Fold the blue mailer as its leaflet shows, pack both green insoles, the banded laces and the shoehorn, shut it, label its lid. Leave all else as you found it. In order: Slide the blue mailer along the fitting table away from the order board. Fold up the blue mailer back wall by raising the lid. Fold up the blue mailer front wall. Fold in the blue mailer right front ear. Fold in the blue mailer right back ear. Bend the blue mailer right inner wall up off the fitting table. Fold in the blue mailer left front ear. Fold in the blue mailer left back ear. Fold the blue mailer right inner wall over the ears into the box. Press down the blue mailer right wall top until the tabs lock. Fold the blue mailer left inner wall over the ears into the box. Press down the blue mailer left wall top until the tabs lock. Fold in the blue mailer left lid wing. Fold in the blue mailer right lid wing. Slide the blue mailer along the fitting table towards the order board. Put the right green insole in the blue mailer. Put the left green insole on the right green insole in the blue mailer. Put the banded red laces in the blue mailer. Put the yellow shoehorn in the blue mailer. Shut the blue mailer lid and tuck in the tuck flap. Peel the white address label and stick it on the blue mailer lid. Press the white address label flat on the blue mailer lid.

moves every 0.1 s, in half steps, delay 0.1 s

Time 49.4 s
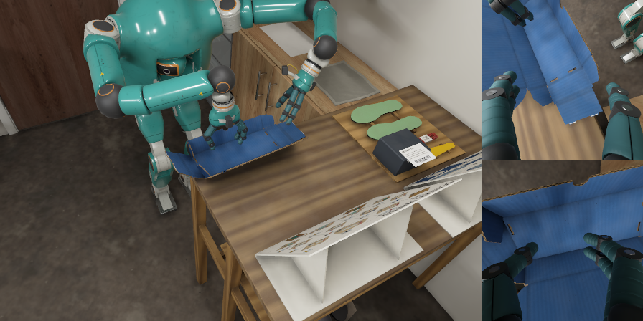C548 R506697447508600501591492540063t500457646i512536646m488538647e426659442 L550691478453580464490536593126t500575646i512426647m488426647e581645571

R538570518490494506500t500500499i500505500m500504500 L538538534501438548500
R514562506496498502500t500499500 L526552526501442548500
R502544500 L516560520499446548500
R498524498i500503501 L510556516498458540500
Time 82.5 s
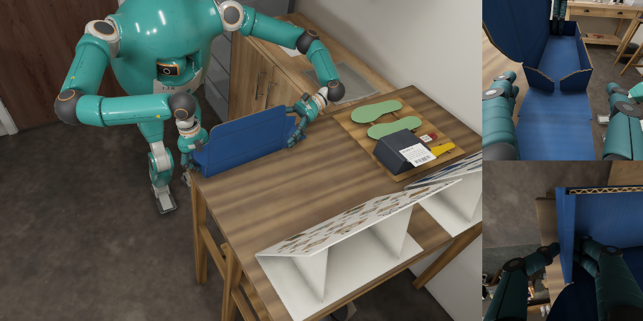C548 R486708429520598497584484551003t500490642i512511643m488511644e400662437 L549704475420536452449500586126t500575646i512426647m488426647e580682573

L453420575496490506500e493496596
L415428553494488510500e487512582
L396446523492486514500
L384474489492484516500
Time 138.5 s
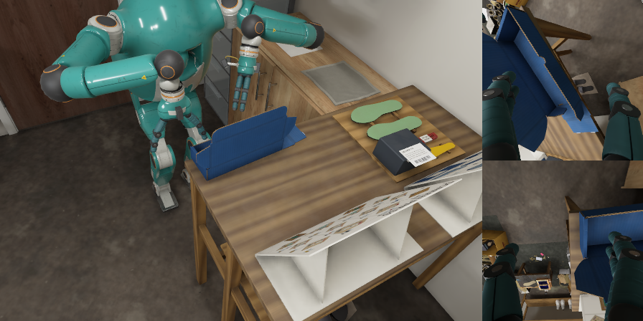C548 R473684433505599491589499546126t500425646i512574647m488574647e395646442 L517687482488587452509549587126t500575646i512425646m488426647e576662550

R604522531500502498500 L570502515497452562500
R598536533500502500500 L570508517497452562500
R594542533 L574506515497452564500
R580560529 L578520511497456564500
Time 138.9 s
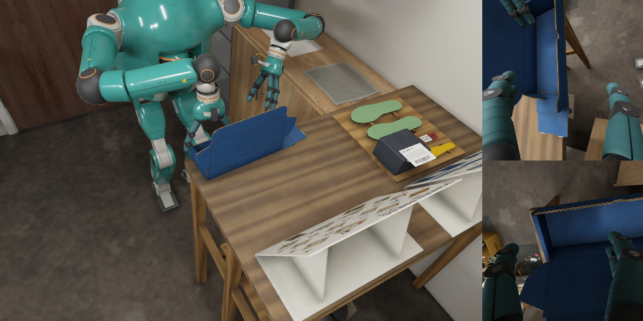C548 R495690440506599491589499545126t500425646i512574647m488574647e416649443 L532688485470576442456543579126t500575646i512425646m488426647e582667578

R564572523 L584536505497462562500
R536574514 L586554497499474550500
R516568506 L580566489498486536500
R504552500 L562560485498494526500
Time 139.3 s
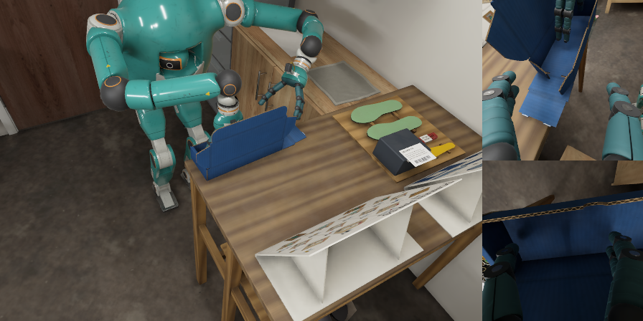C548 R506705444506599491589499545126t500425646i512574647m488574647e429656446 L549696485457560432426519564126t500575646i512425646m488426647e581673597

R502536500e498512498 L546548489498498518500
R500518500 L524526496498500508500
L506510498500500502500
hold
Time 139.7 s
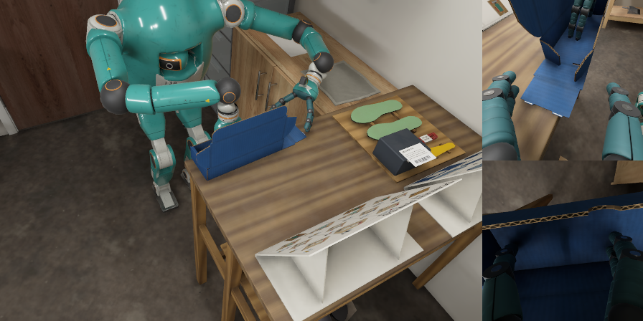C548 R507710444507599491589498545126t500424645i512574647m488574647e428659446 L557704484451553431423511563126t500575646i512425646m488426647e578684597

R498516500
L502500496
L504504478
L507510458
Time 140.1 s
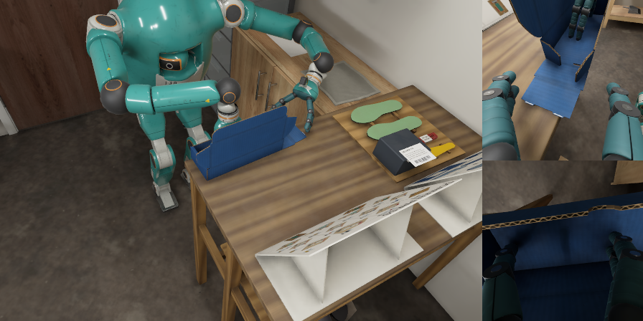C548 R507710444507599491589498545126t500424645i512574647m488574647e428659446 L557704483451554431423511563126t500575646i512425646m488426647e578684597

Rt500502501 L513510442500498500500
L515508436
L507504436502498500500
L495502438504496498500
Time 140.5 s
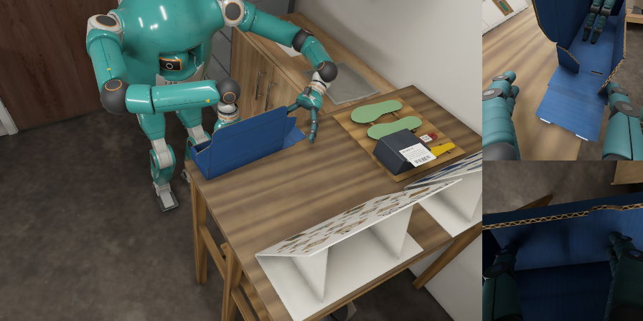C548 R507710444507599491589498545126t500424645i512574647m488574647e428659446 L560706471452554431422511562126t500575646i512425646m488426647e578687586

Ri500499500 L475500446504496496500
Rt500502501 L461500458506496496500
L454502481508494494500t500499500
L458502499510494494500
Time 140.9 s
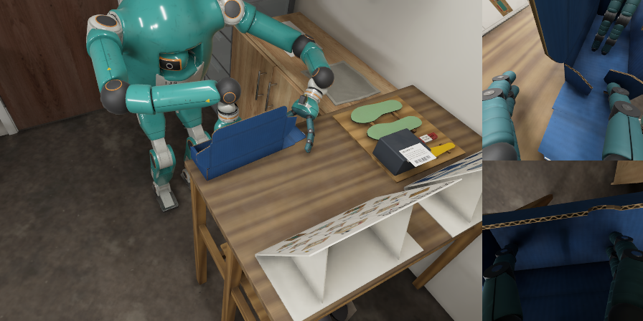C548 R507710444507599491589498545126t500424645i512574646m488574647e428659446 L554706461455558432421510561126t500575646i512425646m488426647e578687574

Rt500503501 L486500502504498498500
Ri500499501 L520500498496502502500
L542500503492504506500
L548500515492504506500
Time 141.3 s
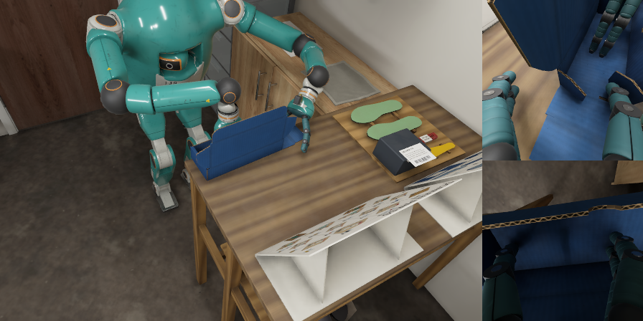C548 R507710444507599491589498545126t500425645i512575646m488574647e429659446 L553706461456559432421510560126t500574646i512425646m488426647e578686573

Ri500498501 L538500526494504504500
L526502526496502502500
Ri500498501 L514500516
hold
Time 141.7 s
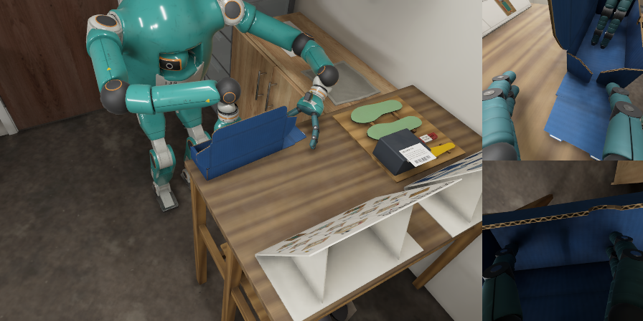C548 R507710444507599491589498545126t500424645i512575646m488574647e428659446 L560706466453555431422510561126t500575646i512425646m488426647e578688578

Rt500503501
hold
hold
Ri500497502
Rt500504502 L502502498
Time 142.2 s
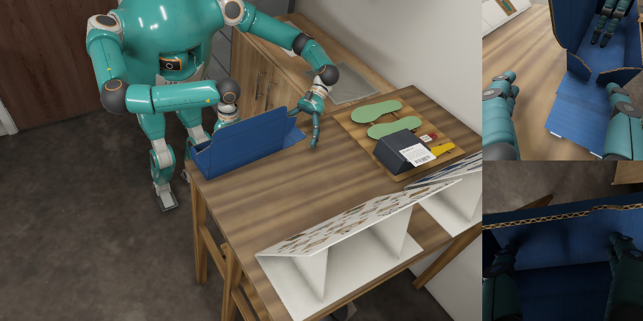C548 R507710444507599491589498545126t500424645i512575647m488574647e428659446 L560706467453555431422511561126t500575646i512425646m488426647e578688579

L502504498
Ri500497501
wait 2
Ri500497501 L504486516492510494500t500492500i500508500m500509500
L506472536484518486500t500488500i500512500m500512500
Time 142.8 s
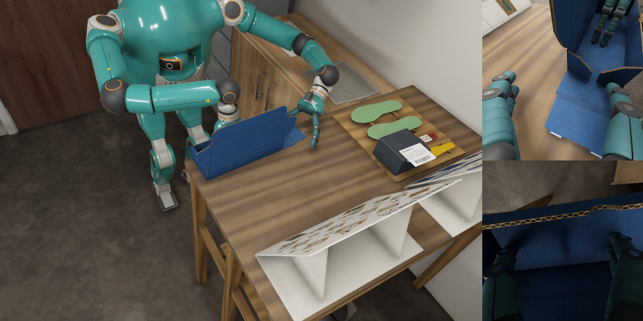C548 R507710444507599491589498545126t500425645i512574647m488574647e428659446 L560706467453555431422511561126t500575646i512425646m488426647e578688579

L509464550480524480500t500489500i500512500m500512500
Ri500496501 L509464556478528480500t500491500i500511500m500511500
L503474562472532480500t500493500i500512500m500511500
L495490566468534480500t500494500i500512500m500511500
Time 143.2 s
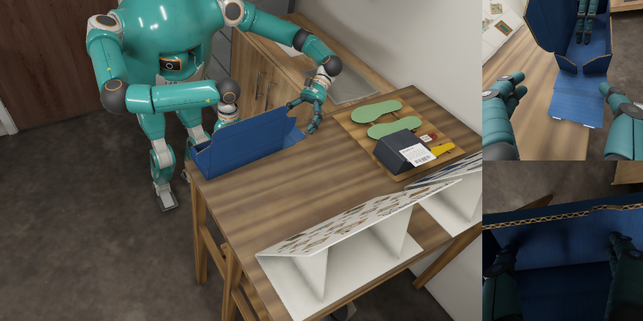C548 R507710444507599491589498545126t500424645i512574646m488574647e428659446 L562699476448551431435529571106t500562646i512439647m488440647e578687587

L489506566464534480500t500495500i500512500m500511500e483530556
Rt500505502 L487520562462532482500t500494500i500512500m500511500
L489542546462526484500t500493499i500512500m500511500
L494558528466520484500t500492499i500512500m500512500
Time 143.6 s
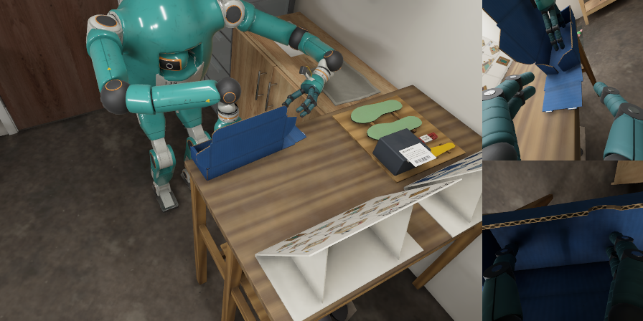C548 R507710444507599491589498545126t500424645i512575646m488574647e429659446 L559699491439542433459556572085t500555646i512453647m488453647e575693599

L500564512474512486500t500491500i500512500m500512500
L504558502480508488500t500491500i500512500m500512500
Ri500495502 L504536498488504494500t500491500i500512500m500512500
Lt500491500i500505500m500505500
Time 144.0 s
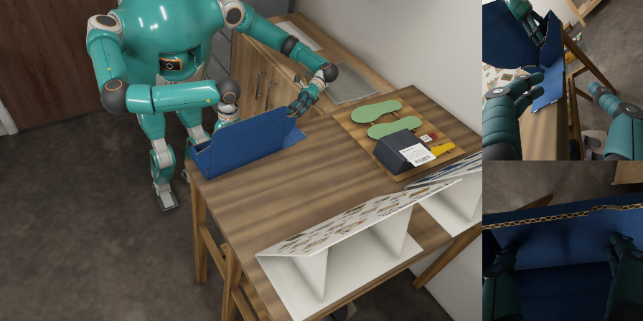C548 R507710444507599491589498545126t500424645i512575646m488574647e429659446 L559711495435534432473573562061t500545646i512467647m488466647e568705602

Lt500488500i500505500m500505500
Ri500495503 L500500498t500488500
Lt500498500i500502500
Rt500505502 Lt500493498i500507498m500508498
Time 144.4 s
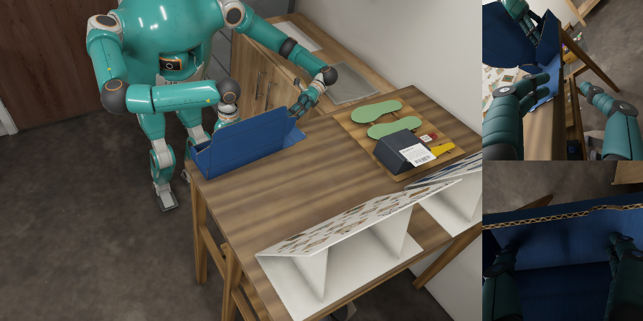C548 R507710444507599491589498545126t500425645i512575646m488574647e429659446 L559712495435533431473575561041t500532646i512474647m488474647e567706601

L502500498500500498500t500496500i500501500m500501500
Rt500505502 L500500492496502494500t500492499i500505499m500505499
L498500486488504488500t500499501i500497501m500497501
Ri500494502 L498500480482506480500t500499500
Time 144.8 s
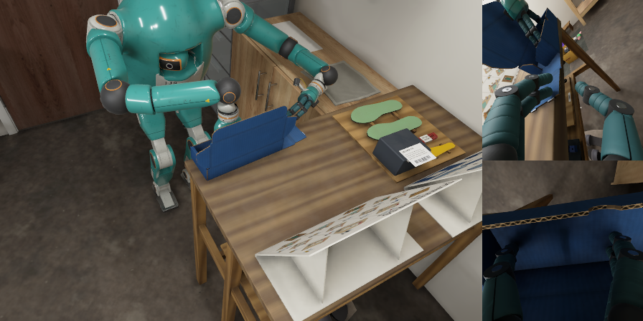C548 R507710444507599491589498545126t500425645i512574647m488574647e428659446 L559712494435533431475576560032t500527645i512478646m488478646e567706601

L500498476478508476500
L502500474480510478500
Rt500506502 L504498476484508482500
Ri500494502 L502482486486508484500
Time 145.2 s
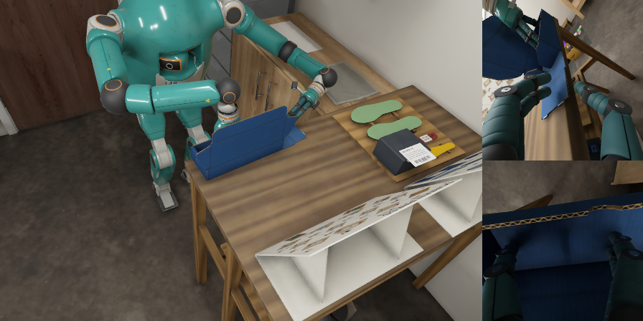C548 R507710444507599491589498545126t500425645i512574647m488574647e428659446 L558712489436533430491587549033t500526645i512476647m488475647e567708596

L496462494484510482500
L488444496482514478500
Ri500494502 L480434492480518474500e520472480
L470428480480524472500e526466462
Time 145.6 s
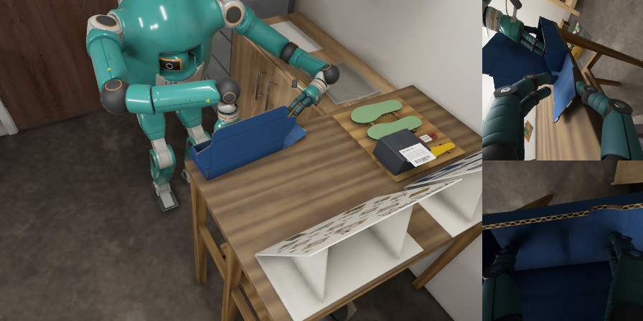C548 R507710444507599491589498545126t500425645i512574647m488574647e428659446 L557705487435534431507592538034t500526645i512476647m488475647e568706593

L460426470482528472500
L450438461488526476500t500498500
L445454453494522480500
Ri500493502 L447474455500516488500t500498500
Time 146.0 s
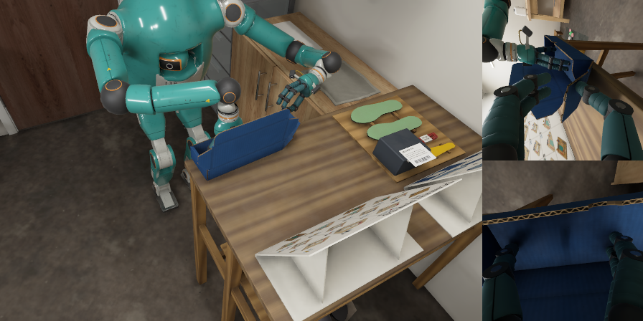C548 R507710444507599491589498545126t500425645i512575646m488574647e429659446 L549690482430539439531592523035t500527645i512475647m488475647e573699582

L460486464502510492500t500498500
L490498490504504494500t500498500
L522502516506500494500
L550504535508498490500
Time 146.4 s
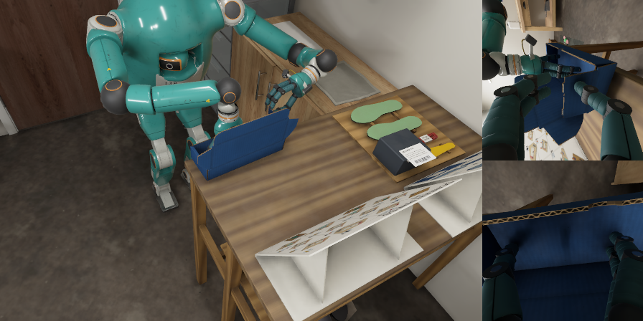C548 R507710444507599491589498545126t500425645i512575646m488574647e429659446 L541686476429545446540589520033t500526646i512475647m488475647e574695572

L565506547510498486500
Rt500506503 L571514551510498488500
Ri500492503 L571522549508500490500t500501500
L567538545
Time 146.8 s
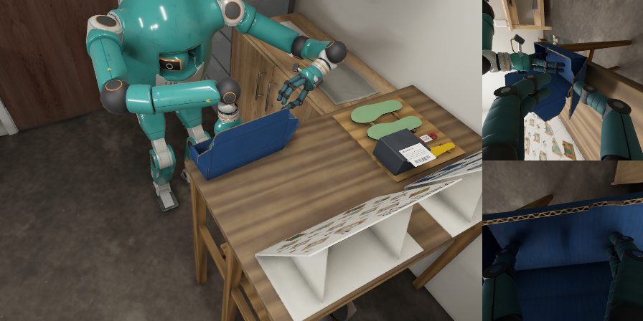C548 R507710444507599491589498545126t500425645i512575646m488574647e429659446 L553688485434554448547584526032t500525646i512475647m488475647e577690579

L560552539
L550566529500500502500
Ri500492504 L534572520498500504500
L518568510496500504500e486526518
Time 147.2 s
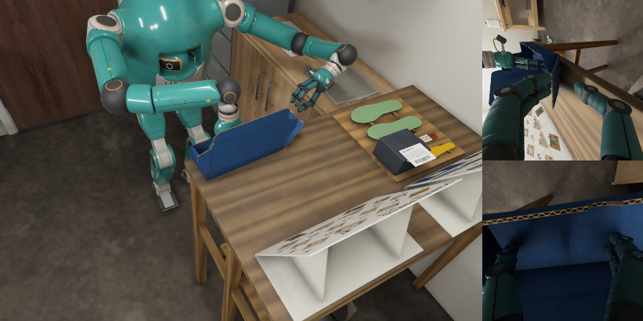C548 R507710444507599490589498545126t500425646i512574646m488574647e429659446 L566698494434556449549583527033t500526646i512475647m488475647e577692587

Rt500506502 L506554502
L502532498500500502500
L500514498
L500502498
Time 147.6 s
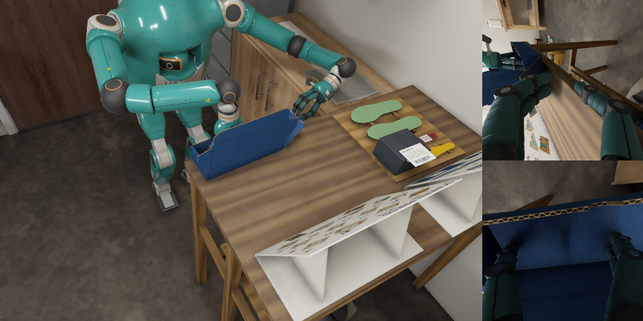C548 R507709444507599491589498545126t500425646i512574647m488574647e428659446 L568709495433553448547584526034t500526646i512475647m488475647e574697589

Rt500506502
L498500498
L484500486
Rt500506502 L466498472
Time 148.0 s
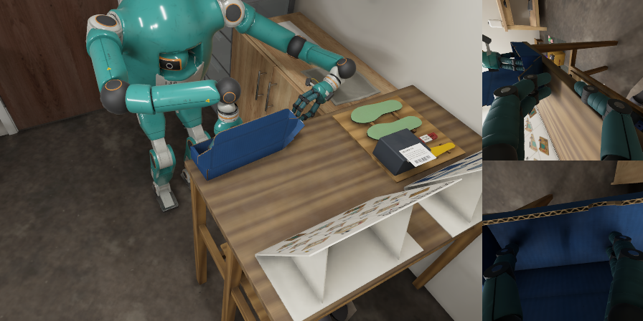C548 R507710444507599491589498545126t500425646i512574647m488574647e428659446 L568709495433553448547584526034t500526646i512475647m488475647e574697589

L451480457496502506500
Ri500492502 L447460445492504510500
L457454433488508516500
L467460422486510522500
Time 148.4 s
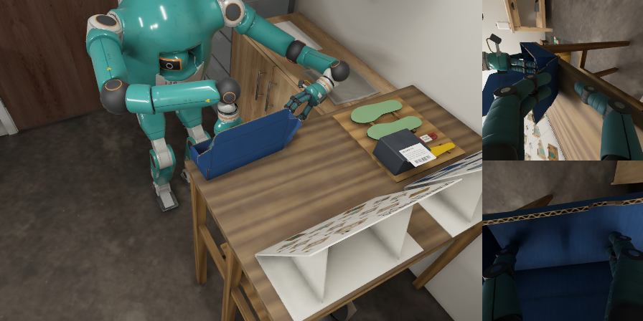C548 R507710444507599491589498545126t500425645i512574647m488574647e428659446 L558703485429548448543588522034t500526646i512475647m488475647e573699583

Rt500506502 L469472424486510522500
L463484438490506516500
L461492456498502500500
L466498474508498488500
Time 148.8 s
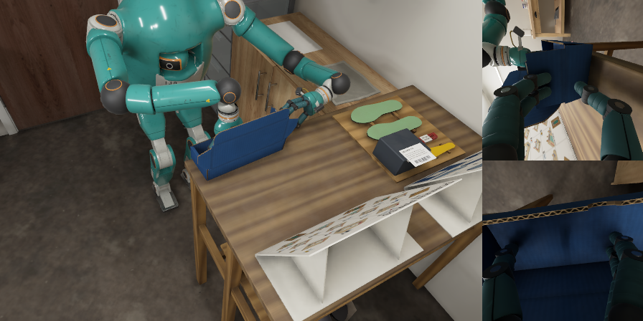C548 R507710444507599491589498545126t500425645i512574646m488574647e429659446 L550698471421533449532594512034t500526646i512475647m488476647e570701567

L480500488508498488500
L492502494
hold
Li500498501
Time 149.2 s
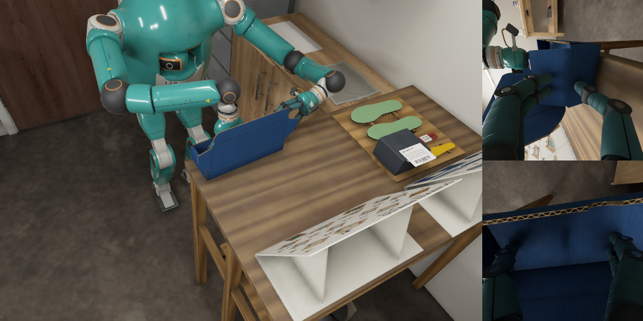C548 R507710444507599491589498545126t500424645i512574646m488574647e428659446 L546697469423540450538591516033t500526646i512477646m488476647e570699564

L498502498500500498500i500497501
Rt500507503 L496502496508498486500
Ri500492504 L492502492518496470500
L490502488522496462500i500497501
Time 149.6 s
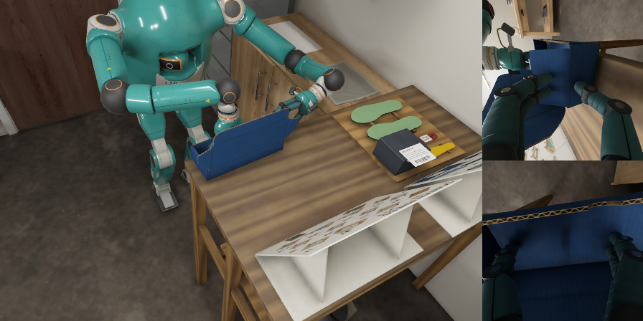C548 R507710444507599491589498545126t500424645i512574646m488574647e428659446 L546698468427547451544588519033t500526646i512476646m488475647e570698564

L490504486524496460500i500497501
Ri500491503 L492506486524496460500i500497501
L492506486522496460500
L494510486522496460500
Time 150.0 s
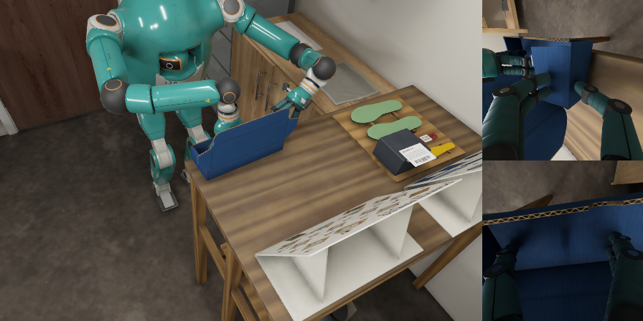C548 R507710444507599491589498545126t500425645i512574647m488574647e428659446 L544699466446574460566567534035t500526646i512474647m488475647e574687558

L494512486522496460500
L494514484522496462500i500501500
L496516484522494460500
L498520484522494460500i500502500
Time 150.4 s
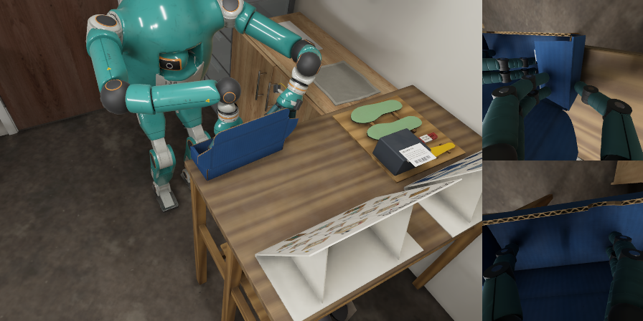C548 R507710444507599491589498545126t500425645i512574647m488574647e428659446 L543701464471591472581539544035t500526646i512473647m488475647e573678548

L498524484522496460500
L498526486520496464500i500503500e475472450
L500526490518496468500e480470460
L502518494510496480500e488480476
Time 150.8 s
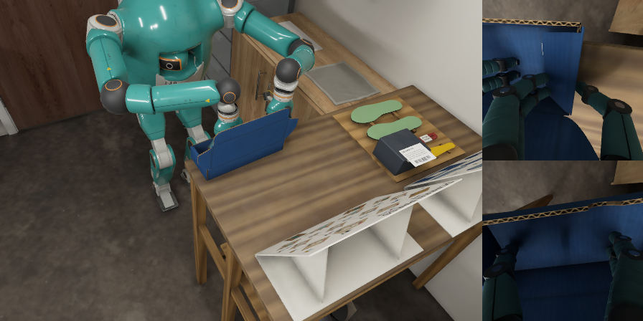C548 R507710444507599491589498545126t500425645i512574647m488574647e429659446 L543706461498599486586509550035t500526646i512474647m488475647e568672537

Ri500491502 L502508496504498492500i500503500
Li500503499
Rt500506502
hold
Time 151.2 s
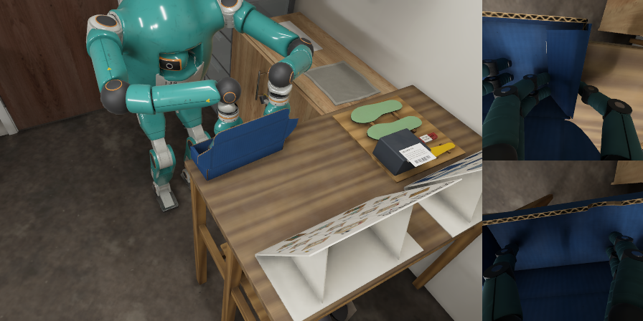C548 R507710444507599491589498545126t500425645i512574646m488574647e429659446 L543707461505599489586501552034t500526646i512475647m488475647e566669534

Lt500496500m500504500
Ri500491504 L504502500498500502500t500495500i500501500m500506500
L506502502496502506500t500499500
L508502504496502508500t500496498i500504499m500504498
L508502504496502508500t500486494i500513496m500512495
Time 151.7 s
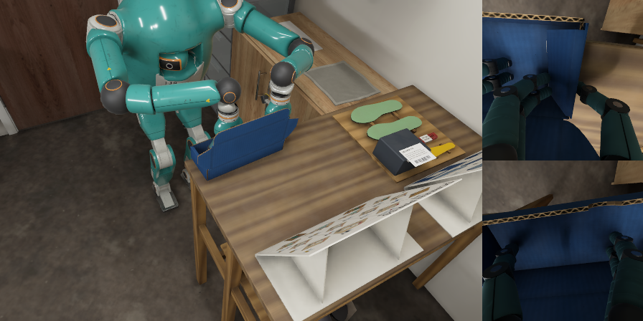C548 R507710444507599491589498545126t500425645i512574646m488574647e429659446 L544707461502599487586505551031t500524646i512475647m488477648e567670535

L510502504494500508500t500487496i500510497m500510496
Rt500506503 L510502504494500510500t500491498i500508498m500508498
L508502504494502510500t500493498i500505499m500506499
Rt500507503 L506502502496502508500t500492498i500507499m500508498
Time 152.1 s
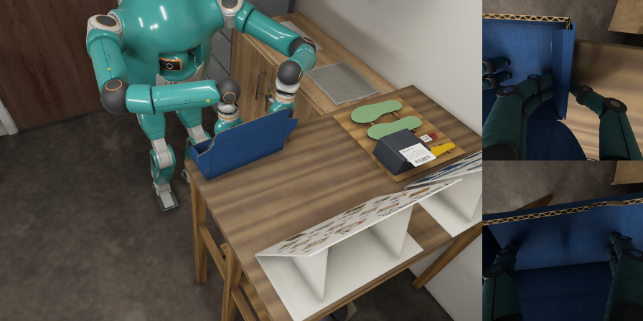C548 R507710444507599491589498545126t500425646i512574647m488574647e429659446 L545708462495598483586512550018t500516643i512481645m488482645e569671539

L506502502t500492497i500509498m500510497
Lt500492497i500510497m500511497
Rt500506502 Lt500491497i500512497m500513497
Lt500490496i500512496m500513496
Ri500490504 Lt500489496i500513496m500514495
Rt500505502 Lt500488495
Lt500487495i500514496m500515495
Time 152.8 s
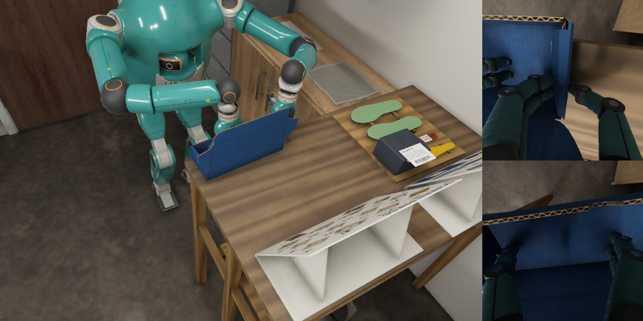C548 R507710444507599491589498545126t500425646i512574647m488574647e429659446 L546708462493598482586516549016t500515644i512482646m488483646e570672541

Ri500490503 Lt500486494i500514495m500515494
Li500515495m500516494
hold
Rt500505502 L504502502500500500500t500485493i500516494m500517493
L504502502496500506500t500484492i500517493m500518493
L506502502492502512500
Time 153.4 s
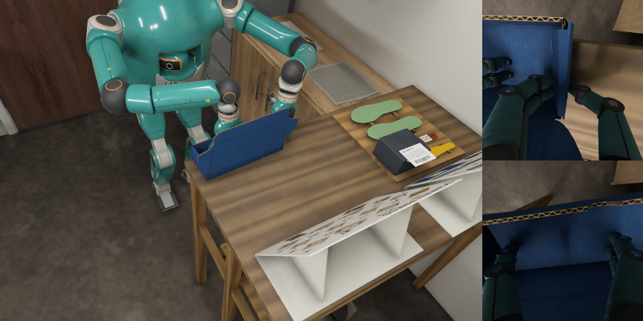C548 R507710444507599491589498545126t500425646i512574647m488574647e429659446 L546708462492598481586516549015t500514644i512482646m488483646e570672541

L506502502490502516500t500482492i500518493m500519493
L506500502490502518500
Ri500491503 L506500502494502512500t500481491i500520492m500521491
L502500500t500481491i500519492m500521491
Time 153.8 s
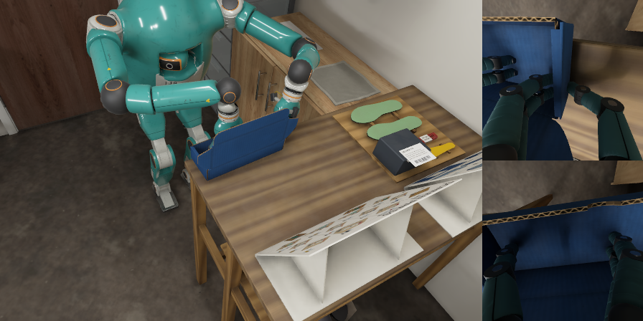C548 R507710444507599491589498545126t500425646i512574647m488574647e429659446 L546708463482595475584528547011t500512643i512484646m488485646e572675546

L498498498504500494500t500481490i500518492
L496498498508498486500i500515494
L496500498510496484500
L496500496510498484500t500481490
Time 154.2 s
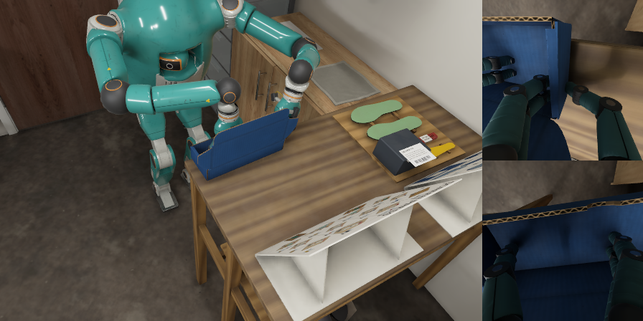C548 R507710444507599491589498545126t500424645i512574647m488574647e428659446 L546708463485596477585525547004t500510642i512489644m488490645e572674545

L498500498508498490500
Ri500492503 L498500498
hold
hold
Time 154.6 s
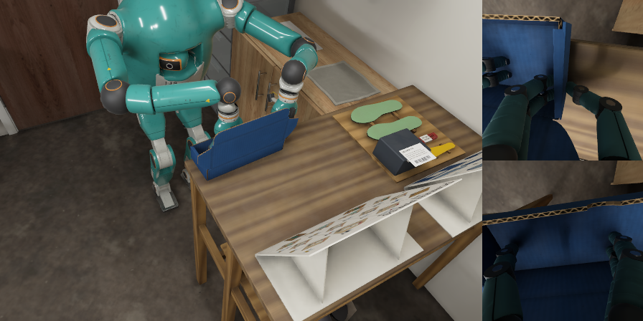C548 R507710444507599491589498545126t500424645i512574647m488574647e429659446 L546708463493598482585516550004t500511643i512490644m488490644e570672541

Rt500505502
R498506500
R498482500
R496450504504504500500
R492414514510514494500t500500499i500499501
R484416534520532486500t500497499i500505498 L500500500500500498500
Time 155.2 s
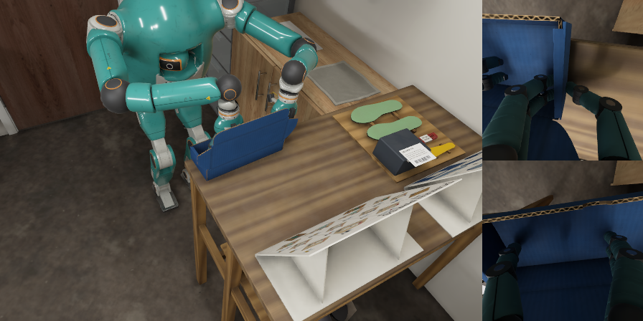C548 R507705445507599492590498544125t500429647i512567649m488574647e429657446 L546708462492598482585516550004t500511643i512490644m488490644e570672541

R477450554534554478500i500507498
R473484566544566471500t500497499i500505498e422530479 L504502496500502500500
R471494572548572469500 L512502488
R479494570552572467500 L520500480500504500500
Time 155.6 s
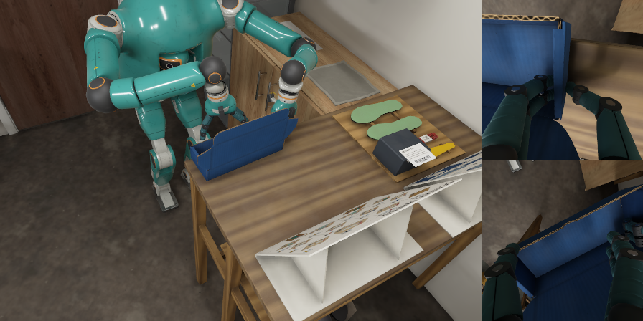C548 R503693455522597509597477508126t500426646i512573648m488574647e418657443 L546708462493598482586515549004t500511643i512490644m488490644e570672541

R499494562558566467500 L522500476500504500500
R523494548564558465500 L522502478500504500500
R546494535570554463500 L522502478500504500500
R562494527570548461500 L518502482
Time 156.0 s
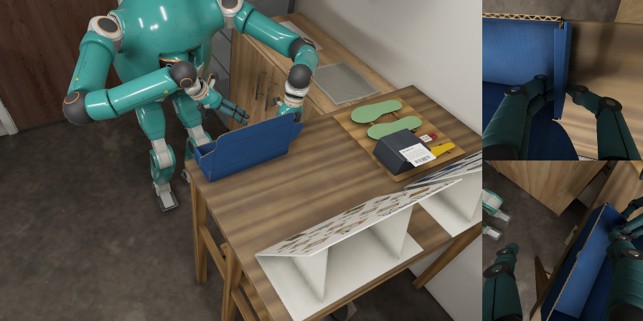C548 R503690469554579528579464450126t500425646i512573647m488574647e402668442 L551708458492598482587516547004t500511643i512490644m488490645e569671538

R568494525572546459500 L508502490500502498500
R570494527570546459500
R576496529570546459500 L500500500500500500500
R584500533558538465500
